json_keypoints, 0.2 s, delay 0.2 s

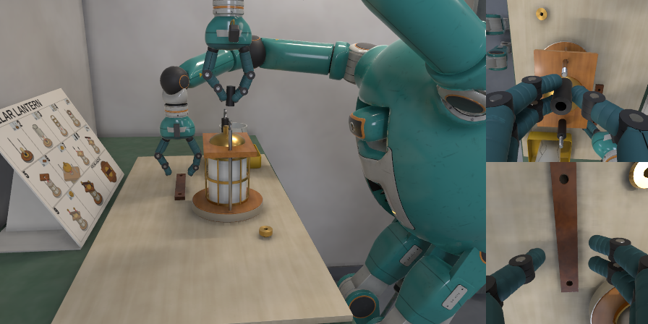R 605 -134 66, -1 -1 -100, -100 -2 1, 42, tips 0 -30 146, 12 29 147, -12 29 146. L 489 64 295, 0 0 -100, 100 1 0, 7, tips 0 11 145, 12 -13 146, -12 -12 146. Base. Camera 549 830 403, -11 -94 -31, -99 11 1
{"right": {"points": [606.3, -133.1, 185.6, 636.2, -133.1, 65.3, 574.3, -134.4, 65.9], "thumb": [0.0, -30.0, 145.7], "index": [11.5, 29.0, 146.8], "middle": [-11.5, 28.9, 146.4]}, "left": {"points": [488.8, 64.5, 415.1, 502.1, 64.3, 295.1, 475.0, 64.1, 295.1], "thumb": [0.0, 11.4, 145.1], "index": [11.5, -13.0, 146.4], "middle": [-11.5, -12.4, 146.5]}, "base": [0.0, 0.0, 0.000]}

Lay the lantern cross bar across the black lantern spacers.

{"right": {"points": [606.2, -133.2, 177.0, 636.5, -133.3, 56.8, 574.4, -134.5, 57.3], "thumb": [0.0, -30.1, 145.7], "index": [11.5, 29.1, 146.7], "middle": [-11.5, 29.0, 146.4]}, "left": {"points": [488.6, 64.7, 415.1, 498.4, 64.4, 295.0, 478.4, 64.2, 295.1], "thumb": [0.0, 0.0, 139.8], "index": [11.5, -2.6, 142.8], "middle": [-11.5, -2.7, 143.0]}}
